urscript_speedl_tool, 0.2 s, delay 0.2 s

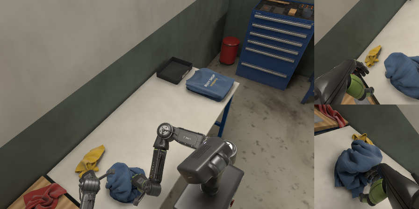R -182 1247 513, -10 99 11, -70 -15 70, 48, tips 15 15 124, 21 78 126, 4 78 125, -13 78 122, -27 80 110. L -368 1049 455, 1 100 1, 59 0 -81, 41, tips 15 -19 124, 21 -75 125, 4 -75 126, -13 -76 122, -28 -78 110. Base. Camera 1294, -4 73 69, 100 6 0

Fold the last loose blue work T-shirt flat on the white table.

speedl(in_tool([0.007, 0.007, 0.029, 0.00, 0.00, 0.00]), a=5) # right
rq_move(128) # right
set_thumb([0.000, 0.000, 0.000]) # right
set_index([0.000, 0.000, 0.000]) # right
set_middle([0.000, 0.000, 0.000]) # right
set_ring([0.000, 0.000, 0.000]) # right
set_little([0.000, 0.000, 0.000]) # right
speedl(in_tool([0.000, 0.000, 0.000, 0.00, 0.00, 0.00]), a=5) # left
rq_move(148) # left
set_thumb([0.000, 0.000, 0.000]) # left
set_index([0.000, 0.000, 0.000]) # left
set_middle([0.000, 0.000, 0.000]) # left
set_ring([0.000, 0.000, 0.000]) # left
set_little([0.000, 0.000, 0.000]) # left
set_base([0.000, 0.000, 0.00])
